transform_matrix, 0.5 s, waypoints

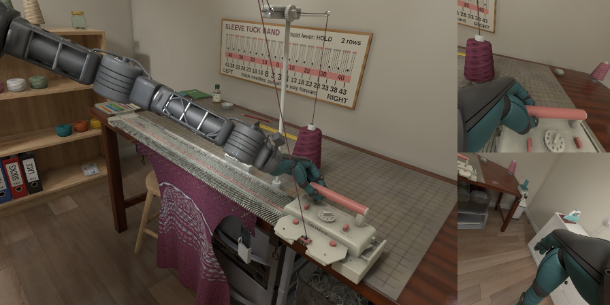R 369 -543 1006, 0 0 -100, 100 0 0, 96, tips 15 -12 123, 21 106 124, 4 106 125, -13 107 122. L 838 196 838, 62 -41 -66, -56 -83 0, 0, tips 13 -44 122, 21 -56 124, 5 -52 125, -12 -66 121. Base. Camera 642 -410 1224, -3 90 -43, 100 6 6
right matrix: 0.000 1.000 0.000 0.369 1.000 0.000 0.000 -0.543 0.000 0.000 -1.000 1.006; gripper: 0.096; thumb: 0.015 -0.012 0.123; index: 0.021 0.106 0.124; middle: 0.004 0.106 0.125; ring: -0.013 0.107 0.122
left matrix: 0.548 -0.557 0.624 0.838 -0.372 -0.830 -0.415 0.196 0.749 -0.005 -0.662 0.838; gripper: 0.000; thumb: 0.013 -0.044 0.122; index: 0.021 -0.056 0.124; middle: 0.005 -0.052 0.125; ring: -0.012 -0.066 0.121
base: 0.000 0.000 0.000

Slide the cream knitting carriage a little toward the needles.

left matrix: 0.549 -0.556 0.625 0.811 -0.367 -0.831 -0.417 0.221 0.751 0.000 -0.660 0.842; thumb: 0.020 -0.067 0.111; index: 0.020 -0.041 0.117; middle: 0.005 -0.044 0.120; ring: -0.012 -0.060 0.119
